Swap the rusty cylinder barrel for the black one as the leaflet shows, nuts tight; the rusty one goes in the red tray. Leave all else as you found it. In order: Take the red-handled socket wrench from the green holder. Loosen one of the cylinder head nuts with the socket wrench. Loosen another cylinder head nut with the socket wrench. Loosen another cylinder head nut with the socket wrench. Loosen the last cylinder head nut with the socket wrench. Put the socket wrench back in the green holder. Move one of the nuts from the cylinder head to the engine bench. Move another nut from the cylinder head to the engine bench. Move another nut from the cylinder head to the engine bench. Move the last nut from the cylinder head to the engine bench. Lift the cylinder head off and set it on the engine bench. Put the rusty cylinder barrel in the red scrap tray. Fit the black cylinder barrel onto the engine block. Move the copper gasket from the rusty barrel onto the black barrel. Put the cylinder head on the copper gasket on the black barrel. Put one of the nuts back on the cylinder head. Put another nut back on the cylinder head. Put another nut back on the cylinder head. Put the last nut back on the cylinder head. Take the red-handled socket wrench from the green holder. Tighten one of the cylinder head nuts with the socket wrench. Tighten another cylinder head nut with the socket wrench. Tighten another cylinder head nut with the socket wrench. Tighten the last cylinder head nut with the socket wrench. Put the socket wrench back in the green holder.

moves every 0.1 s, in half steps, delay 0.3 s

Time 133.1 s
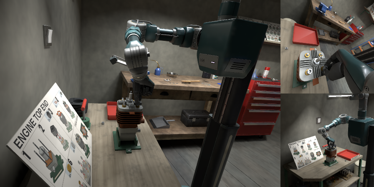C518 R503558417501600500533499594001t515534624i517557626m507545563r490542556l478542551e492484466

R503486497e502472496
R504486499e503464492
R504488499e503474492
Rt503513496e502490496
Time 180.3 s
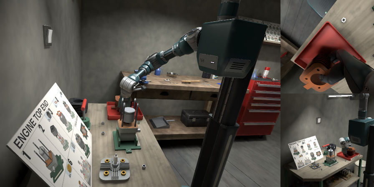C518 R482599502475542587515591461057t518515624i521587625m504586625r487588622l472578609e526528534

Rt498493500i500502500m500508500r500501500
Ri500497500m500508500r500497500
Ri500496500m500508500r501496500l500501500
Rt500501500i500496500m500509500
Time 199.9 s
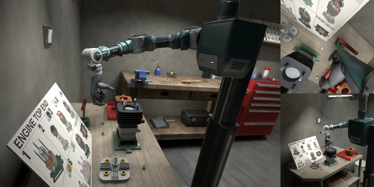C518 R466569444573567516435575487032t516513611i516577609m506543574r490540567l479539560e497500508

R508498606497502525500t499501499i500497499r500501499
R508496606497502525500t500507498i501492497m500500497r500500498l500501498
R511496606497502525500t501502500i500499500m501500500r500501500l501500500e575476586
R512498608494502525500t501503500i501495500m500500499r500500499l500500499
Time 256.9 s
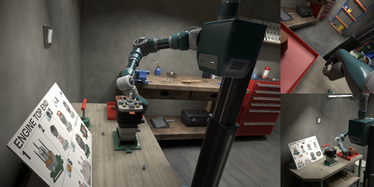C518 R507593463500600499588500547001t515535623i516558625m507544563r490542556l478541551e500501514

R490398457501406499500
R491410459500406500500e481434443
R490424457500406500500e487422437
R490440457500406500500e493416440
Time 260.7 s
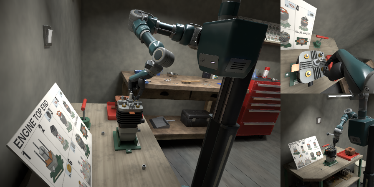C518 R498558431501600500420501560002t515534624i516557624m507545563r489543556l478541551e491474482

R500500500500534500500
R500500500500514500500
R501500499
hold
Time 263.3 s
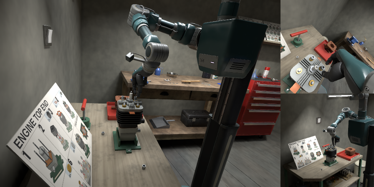C518 R501552430501600500456500590012t515528625i515566625m506543573r490540565l478539559e493466475

R579476438500442500500
R567504428500440500500e514514422
R540542426500446500500e497568442
R513572432499456499500e488614464
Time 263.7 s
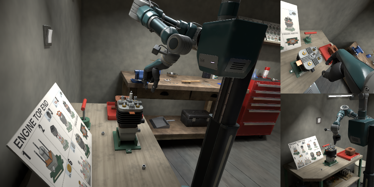C518 R518541420500600500426500568012t515528625i515566625m506543574r490540566l478539559e497459461

R493590443499466499500e486632486
R483594450499472501500e492632500
R481598454499474501500e501626507
R481598454499476501500e507624516
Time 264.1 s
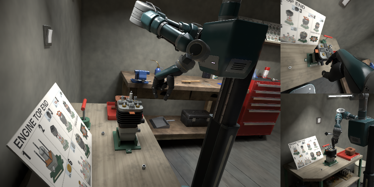C518 R525551405501600500407501537012t515528625i515566625m506543574r490540566l478539559e496478451

R478596451499476501500e515612516
R478600451499476501500e522610517
R478598454499476501500e528602518
R478598454499476501500e534600520
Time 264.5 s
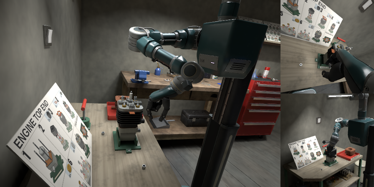C518 R520571395501600500402501519012t515528625i515566625m506543574r490540566l478539559e497503452

R478594454499476501500e538594519
R480590459499478501500e542586518
R484570469499482501500e536566515
R489546483499488501500e528546512
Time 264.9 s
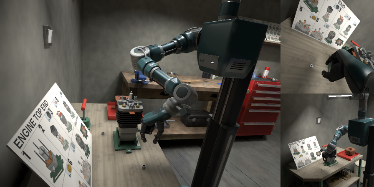C518 R516591385501600500400501502012t515528625i515566625m506543574r490540566l478539559e504523455

R493522493e515524510
R497510500
hold
hold
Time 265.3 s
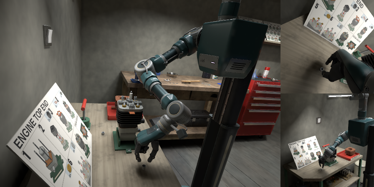C518 R513602379501600500400501491012t515528625i515566625m506543574r490540566l478539559e510533457

hold
hold
R504508499500506500500e510514499
R509516497500512500500e520524495
R509522497500510500500e523526495
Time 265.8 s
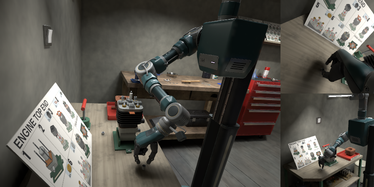C518 R513604379500600500400500490012t515528625i515566625m506543574r490540566l478539559e511534457

R504522499e516518499
R501518501
hold
hold
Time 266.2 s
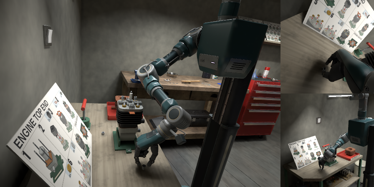C518 R514607379501600500400501496012t515528625i515566625m506543574r490540566l478539559e514538457

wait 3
R503500500
hold
hold
Rt500506500i500495500
hold
Rt500506500i500495500
Rt500505500i501494500
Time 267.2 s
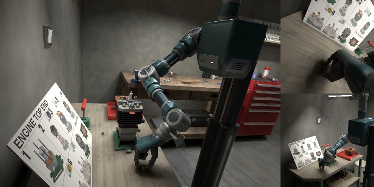C518 R514609379500600500400500496012t515528625i515566625m506543574r490540566l478539559e515539457

Rt500505500
Rt500502500i500497500
Rt500506498i500494498m500500499r500500499
Rt501512496i501489496m500500497r500500497l501501498
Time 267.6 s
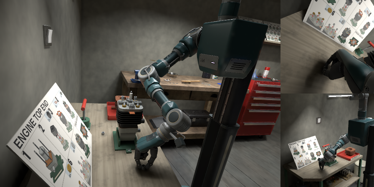C518 R514609379500600500400500496002t515534625i516560626m506543574r490540566l478539559e515539457

Rt501515494i502485494
Rm500500497r500500497l501501497
Rt502516495i503485495m500500497r500500497
Rt502516495m500500497l500500498
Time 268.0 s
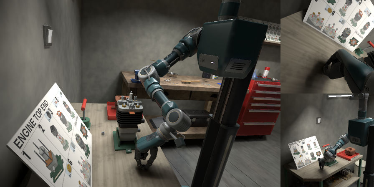C518 R514609379500600500400500496001t515535625i516559626m506543572r490540564l479539558e515539457

Rm500500497r500500497l500500498
hold
Rm500500497r500501497l500501498
R501492501
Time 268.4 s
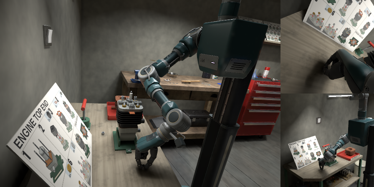C518 R514609379500600500400500496000t515536624i517559626m506544569r490540561l479540555e515539457

R501478501500502500500m500500497r500501498l500501498
R500464503500506500500e494496506
R500454508500512500500m500501498r500501498l500501498e496496507
R495442518500522500500e487484504
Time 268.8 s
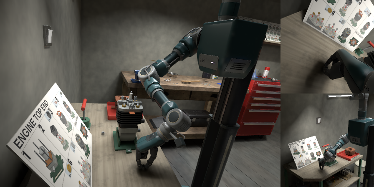C518 R514608379500600500400500496000t515536624i517559626m506544566r490541558l478541553e514538457

R491422528500536500500e473466495
R489408538501546501500t503515495m500501499r500502499e462446489
R489398541501552501500e456430486
R488394542500554500500e448402481
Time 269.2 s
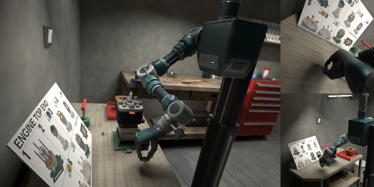C518 R513599381501600499400501505000t515536624i517559626m506545564r490542556l478542551e513537458

R489392544501556499500e442366478
R486396549503562500500e448348481
R485402559503574500500e462358492
R482418568501584499500e471386516
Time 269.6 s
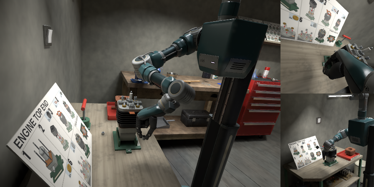C518 R510576390500600498410501544001t516536624i517559626m506546563r490543555l478542551e501515455

R480438575503592497500e478404532
R479460576503594497500e484414538
R480474572501590499500
R485488556500574500500
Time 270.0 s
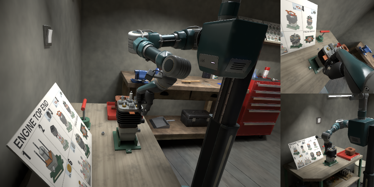C518 R507559400499600499438501578001t516536624i517559626m506546563r490543555l478542551e495495455

R492506535501546499500
R498514516501522499500
R503510503
hold
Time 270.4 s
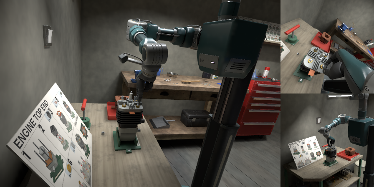C518 R503553415500600499494501600001t516536624i517559626m506546563r490543555l478542551e492485465

hold
hold
hold
hold
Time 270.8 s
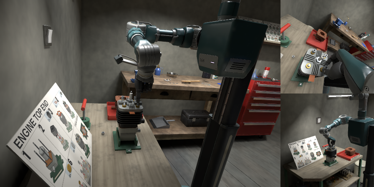C518 R502555417500600500504500600001t516536624i517559626m506546563r490543555l478542551e492487467

R503498497
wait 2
Rt503515495i501484494
hold
R503500497
R503502497
R503504494
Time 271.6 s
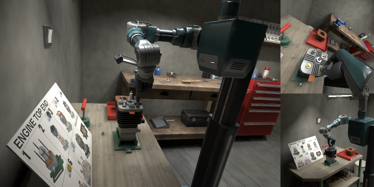C518 R502555417500600500504500600001t517536624i516558626m506546563r490543555l478542551e492486467

R504506496
hold
R503504500
R501504499
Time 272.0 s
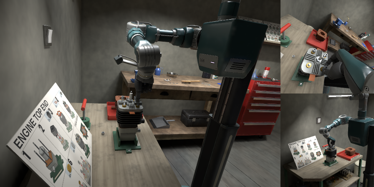C518 R502556416500600500504500600001t517536625i516558626m506546563r490543555l478542551e492487466

R501506499
R503506497
R504506499
hold
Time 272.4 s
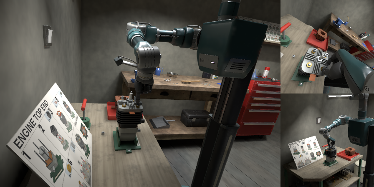C518 R502557416500600500504500600001t517536625i516558626m506546563r490543555l478542551e492487466

hold
R503500497500522500500t500515495
R503500497500546500500
R501500499500570500500
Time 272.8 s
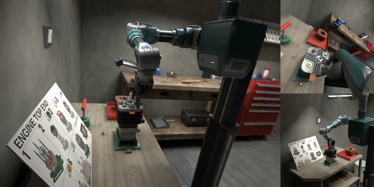C518 R502558416500600500504500600001t517536625i516558626m506546563r490543555l478542551e492488466

R504500499499582501500e496456510
R504502499499590501500
R503500497500588500500
R504500499499576499500
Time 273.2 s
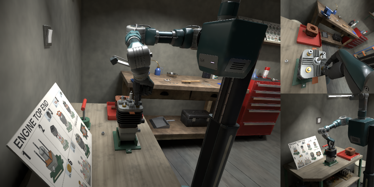C518 R502558416500600499546500589001t516536625i516558626m506546563r490543555l478542551e491487469

R501500499500560500500
R503500497500534500500
hold
hold
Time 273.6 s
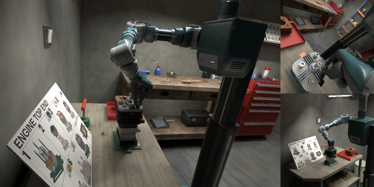C518 R502558416500600500586500551001t516536625i516558626m506546563r490543555l478542551e491486476

Rt500511497i502488496
Rt500504499i501496499
Rt500499500i500501500
Rt500499500i500501500
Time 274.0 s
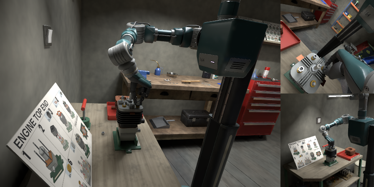C518 R502558416500600499589500546003t516535625i516559626m506546563r490543555l478542551e491486477

Rt500498500i500502500
Rt500498500i500502500
R503500500t500494499i499505499m500500502r500499501l500499501
Rt499493499m500501504r500499502l500500503
Rt499495500m500499505r500498506l500499504
Rt499499500m500498508r500499504l501498506
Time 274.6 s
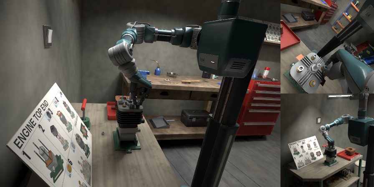C518 R502558416500600499588500547007t516532625i516562626m506546563r490543556l478542551e491486477

Rm500497505r500498506
Rm500501503r500499505l500500502
Rm500500502l500500502
hold
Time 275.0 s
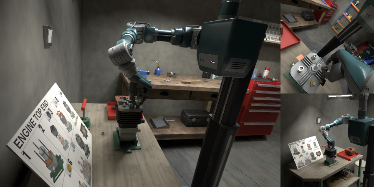C518 R502558416500600499588500547012t515528624i515566625m507543571r490541561l478540557e491486477

Rm500500502r500500501l501499502
R503498500t500499500
R503488500
R503474497500502500500
R503462497500510500500
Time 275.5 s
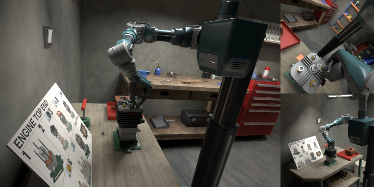C518 R502558416500600499588500547012t515528624i515566625m507544573r490540566l479539560e491486477

R501456499500520500500
R497446500500536500500
R490438501501552501500
R469450511500568500500
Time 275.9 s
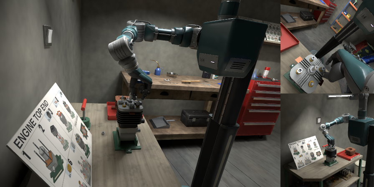C518 R502551416500600499591500541013t515527624i515566625m507544574r490540566l479539560e491483480

R446472519500578500500e510482571
R425490525500586500500e513494574
R417496527500588500500e514500570
R416500528500590500500
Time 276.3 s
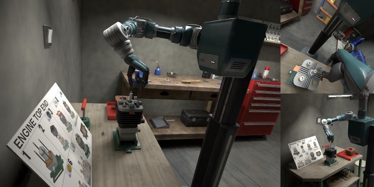C518 R496541419500600500600500496013t515527624i515566625m507544574r490540566l479539560e492478492

R417506527500588500500
R420520527499588501500
R427542525500584503500
R444570520501570501500
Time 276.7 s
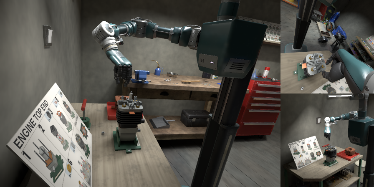C518 R478541425500600500578500437013t515527624i515566625m507544574r490540566l479539560e495478506

R463590511500552500500
R483604502499536501500
R497606500500522503500
R504608499500516503500
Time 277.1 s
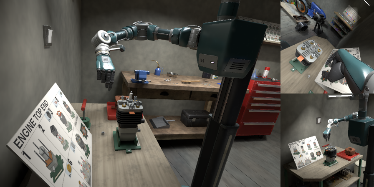C518 R466551429501600500540500408013t515527624i515566625m507544574r490540566l479539560e497481513

R504606499501514501500
R504606499501514501500
R503604497499512501500
R504604499499512501500
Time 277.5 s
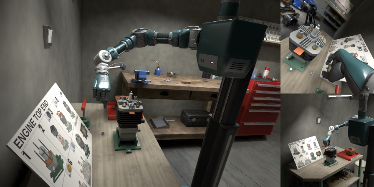C518 R464574429500600500523500403013t515527624i515566625m507544574r490540566l479539560e498491513

R504596499501512501500
R503572497501510501500
R503546497499506501500
R501520499499504501500
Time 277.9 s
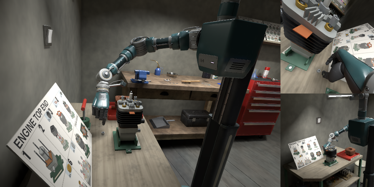C518 R464598429501600500513500401013t515527624i515566625m507544574r490540566l479539560e498506508

hold
hold
hold
R501502499501494501500
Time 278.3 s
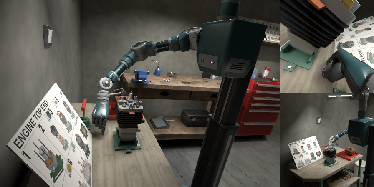C518 R464604429500600500510499400013t515527624i515566625m507544574r490540566l479539560e499510507

R500508497500488500500
R500514497500484500500
R500518497500486500500
R502518496501492501500
R503516497
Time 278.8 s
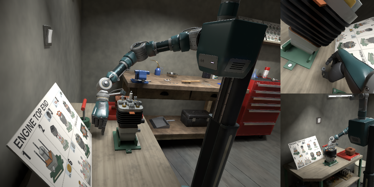C518 R463605429500600500514500401013t515527624i515566625m507544574r490540566l479539560e499511505

R503508500
hold
Ri500501500
hold
